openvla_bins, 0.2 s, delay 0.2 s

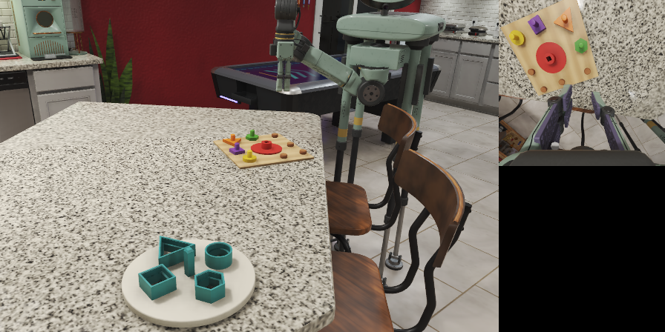R 113 -280 1486, -2 92 38, -6 -39 92, 33. Base. Camera 514, 2 -92 -38

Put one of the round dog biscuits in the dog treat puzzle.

127 144 141 128 152 139 71 128 128 128
